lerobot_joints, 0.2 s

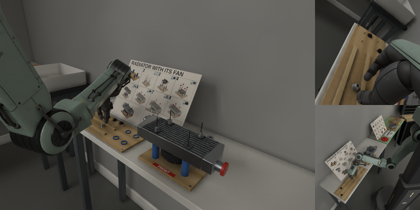R joints -75 15 92 31 -85 -55, 108 537 43, 0 -1 -100, -68 74 -1, 12, tips 20 34 148, 21 79 150, 8 52 90, -14 48 79. Torso joints 735. Base. Camera 384 -228 445, -5 92 -39, 100 7 4
{"j1.pos": -74.8, "j2.pos": 14.5, "j3.pos": 91.6, "j4.pos": 30.5, "j5.pos": -85.3, "j6.pos": -54.6, "grip.pos": 10, "thumb_x.pos": 19.7, "thumb_y.pos": 34.4, "thumb_z.pos": 148.5, "index_x.pos": 21.0, "index_y.pos": 78.7, "index_z.pos": 149.7, "middle_x.pos": 7.6, "middle_y.pos": 52.0, "middle_z.pos": 89.6, "ring_x.pos": -13.8, "ring_y.pos": 48.5, "ring_z.pos": 79.1, "t1.pos": 735.0, "forward.pos": 0.0, "left.pos": 0.0, "turn_left.pos": 0.0}

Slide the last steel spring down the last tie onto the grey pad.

{"j1.pos": -74.9, "j2.pos": 14.4, "j3.pos": 91.4, "j4.pos": 30.8, "j5.pos": -84.6, "j6.pos": -54.6, "grip.pos": 11, "thumb_x.pos": 19.8, "thumb_y.pos": 33.7, "thumb_z.pos": 149.3, "index_x.pos": 20.9, "index_y.pos": 78.4, "index_z.pos": 149.7, "middle_x.pos": 7.4, "middle_y.pos": 52.3, "middle_z.pos": 89.1, "ring_x.pos": -13.9, "ring_y.pos": 48.8, "ring_z.pos": 78.4, "t1.pos": 735.0, "forward.pos": -0.2, "left.pos": -0.1, "turn_left.pos": 0.0}
